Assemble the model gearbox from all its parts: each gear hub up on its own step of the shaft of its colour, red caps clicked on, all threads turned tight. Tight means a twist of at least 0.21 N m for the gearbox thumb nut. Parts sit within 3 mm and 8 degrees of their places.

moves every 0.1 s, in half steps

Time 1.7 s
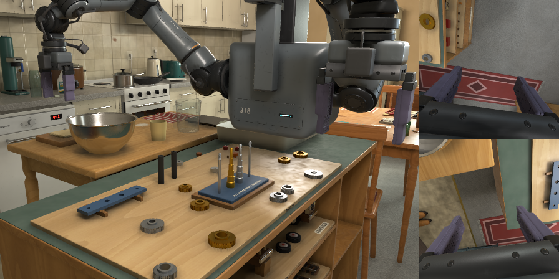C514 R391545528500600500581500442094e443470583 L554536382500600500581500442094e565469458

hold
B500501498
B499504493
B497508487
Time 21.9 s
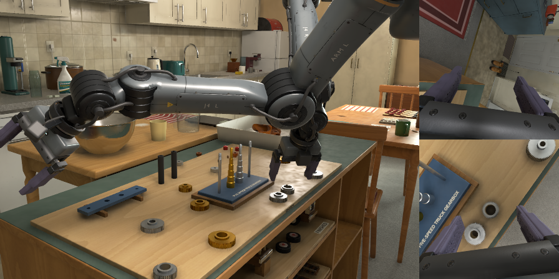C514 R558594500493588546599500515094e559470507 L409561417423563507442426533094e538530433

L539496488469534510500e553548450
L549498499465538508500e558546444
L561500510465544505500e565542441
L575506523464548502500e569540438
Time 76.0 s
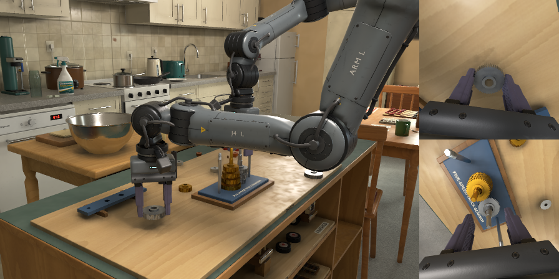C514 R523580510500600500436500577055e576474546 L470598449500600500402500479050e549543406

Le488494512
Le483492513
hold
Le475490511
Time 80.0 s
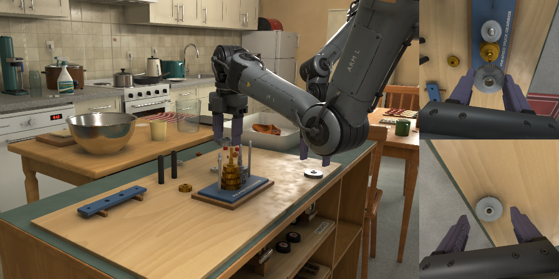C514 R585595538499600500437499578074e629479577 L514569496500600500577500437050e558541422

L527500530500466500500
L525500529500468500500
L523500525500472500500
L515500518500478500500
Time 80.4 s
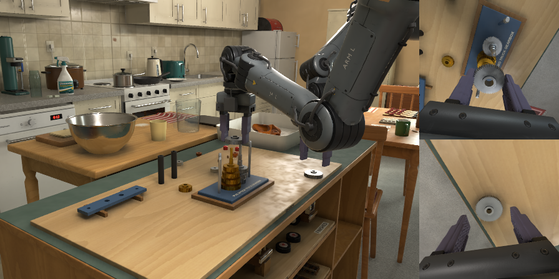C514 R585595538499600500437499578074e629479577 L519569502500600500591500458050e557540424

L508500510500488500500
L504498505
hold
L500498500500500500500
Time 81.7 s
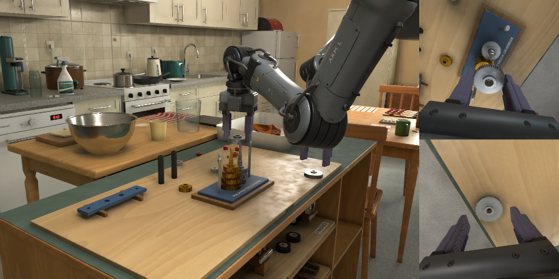C514 R585595538499600500437499578074e629479577 L520569503500600500593500463050e549539423

hold
Le488496500
hold
hold
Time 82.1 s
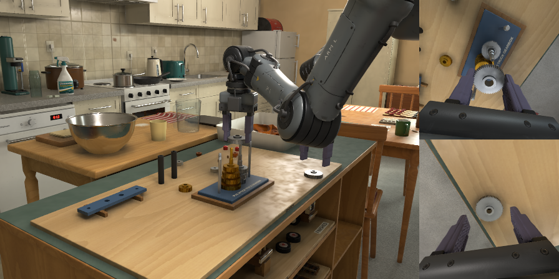C514 R585595538499600500437499578074e629479577 L520569503500600500593500463050e546538423

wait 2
R497500498 L496500500 B499498500
R491500495 L491500495 B498496500
R488500493 L488498493 B497493500
R483500490 L483498490 B496491500
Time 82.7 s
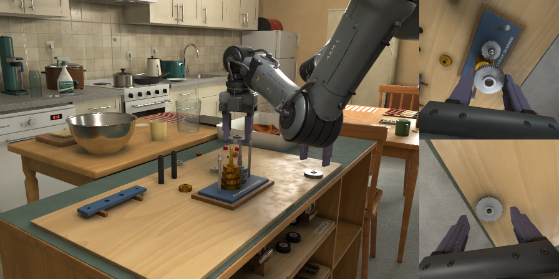C514 R585595538499600500437499578074e629480578 L520569503500600500593500463050e547538424

R481500489 L481498489 B495490500
R479500488 L479500488 B495488500
R476500486 L476500486 B495487500
R475498488 L475498488 B494487500
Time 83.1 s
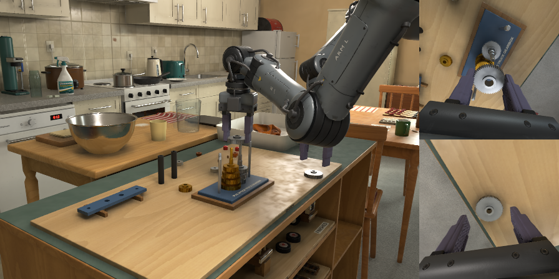C514 R585595538500600500437499578074e629481579 L520569504500600500593500463050e551538425

R476500486 L476498486 B494488500
R480500486 L479500485 B495489500
R481500489 L481498489 B495490499
R483500490 L484498491 B496491499
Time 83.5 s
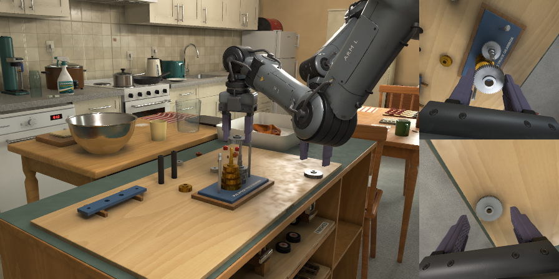C514 R585595538499600500437499578074e629482580 L520569504500600500593500463050e555538427

R488500493 L490498494 B497493500
L493498496 B498496500
R497500498 L497498498
L498500499
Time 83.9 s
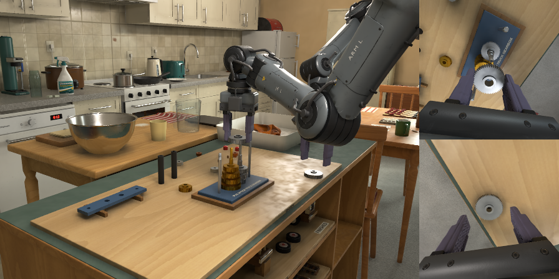C514 R586595539499600500437499578074e629482581 L521569504500600500593500463050e556538427

hold
hold
hold
L503498506
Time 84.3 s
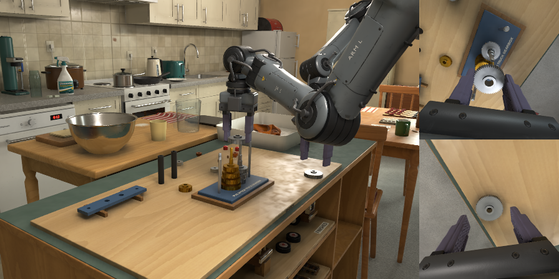C514 R586595538499600500437499578074e629482581 L521569504500600500593500462050e556538427

L505500515
L509502524
L512506528
L508518521
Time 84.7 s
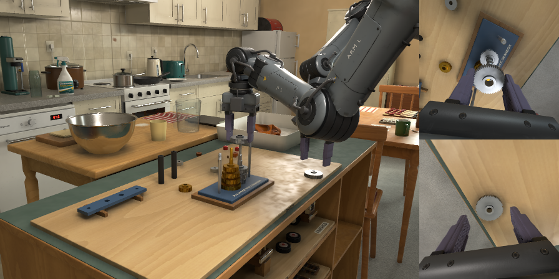C514 R586595538499600500437499578074e629482581 L523570509500600500593500462050e557537431

L506530513
L501544505
L501552503
L500550500
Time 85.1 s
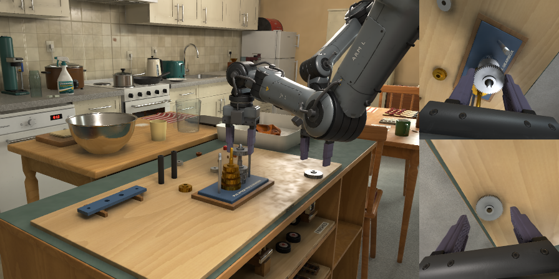C514 R586595538499600500437499578074e629482581 L523579510500600500593500462050e561538432

L501540498
L500528500
L500522500
L500516500
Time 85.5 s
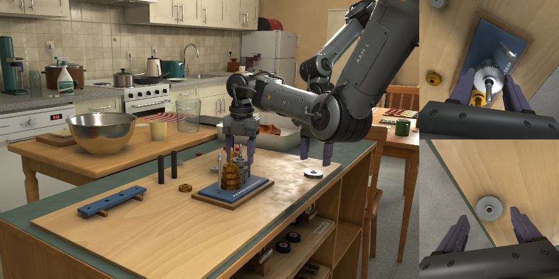C514 R586595538499600500437499578074e629482581 L523587510500600500593500462050e564539433

L500512500500500500510
L500506500500500500509
hold
hold
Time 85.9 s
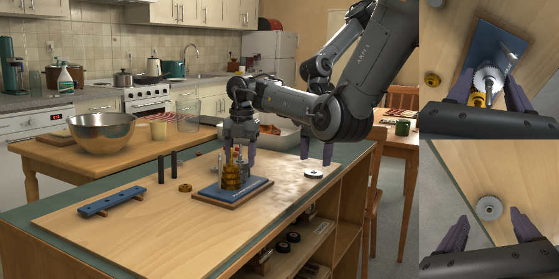C514 R586595538499600500437499578074e629482581 L523588510500600500593500462059e565539433

hold
hold
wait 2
L500488500
L500472500
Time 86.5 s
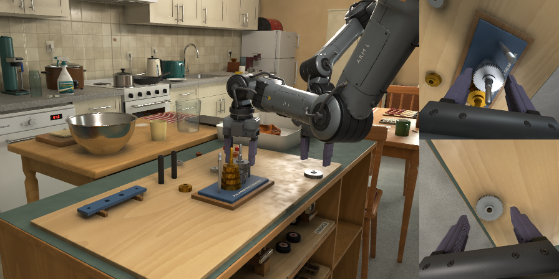C514 R586595538499600500437499578074e629482581 L524587510500600500593500462059e565539433

L497450501
L494434499500500500494
L476436498500504500500
L456450495498506499500
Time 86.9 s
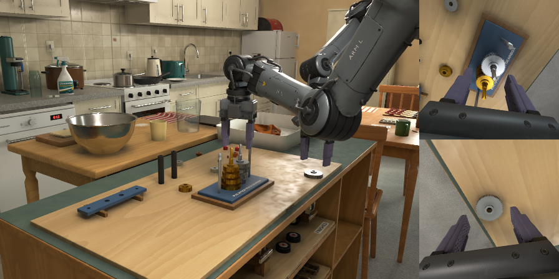C514 R586595538499600500437499578074e629482581 L520574510500600500592500461059e559537432

L435470492498508499500
L420492490500512500500
L417518491502514501500
L423540492500514500500
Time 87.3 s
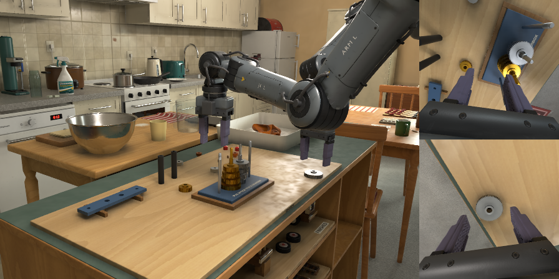C514 R586595538499600500437499578074e629482581 L505573508500600500589500454053e554533436

L431560492500512500500
L437570493502512501500
L444574493502514501500
L450566494501512503500
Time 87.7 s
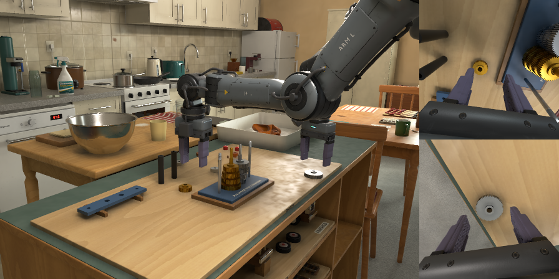C514 R586595538499600501437499578074e629482581 L489589506501600500583499444053e552529442

L463550497499508502500
L476532498500506500500
L487514499
hold
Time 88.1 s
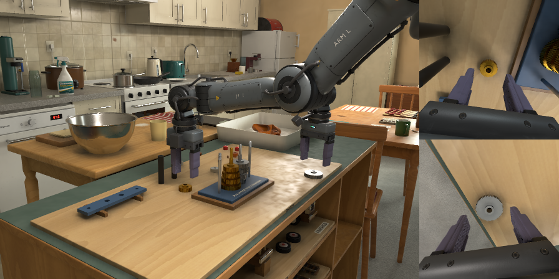C514 R586595538499600500437499578074e629482581 L484595506501600500581499441053e548525445

L500500500
hold
L500502500
L500508500
L500516500
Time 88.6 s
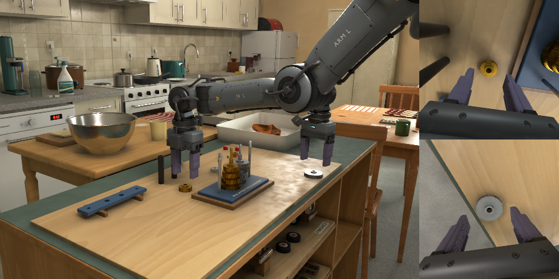C514 R586595538499600500437499578074e629482581 L484596506500600500581500441053e548525445

L500526500
L499536502
L499536502
L500532500
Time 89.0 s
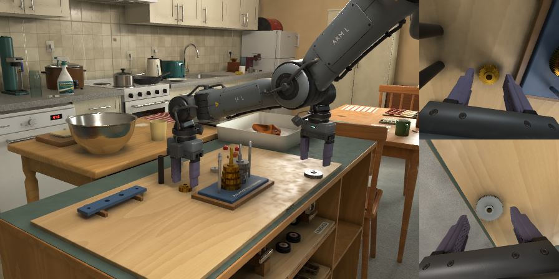C514 R586595538499600500437499578074e629482581 L484602506501600500581499441053e547523447

L498520499
L500512500
hold
hold
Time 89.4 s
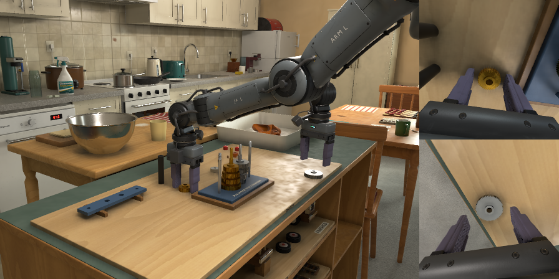C514 R586595538499600500437499578074e629482581 L484606506501600500581499441053e546522448

L500500500500500500470
hold
hold
L498500499
hold
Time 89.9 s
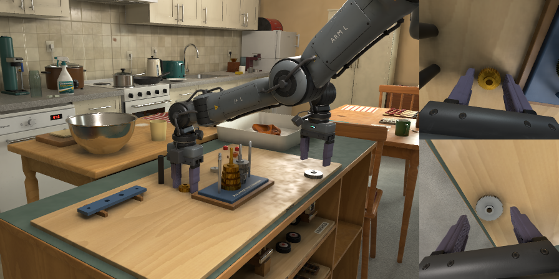C514 R586595538499600500437499578074e629482581 L484606506501600500581499441045e546522448

hold
L500500500
hold
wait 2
L500490500
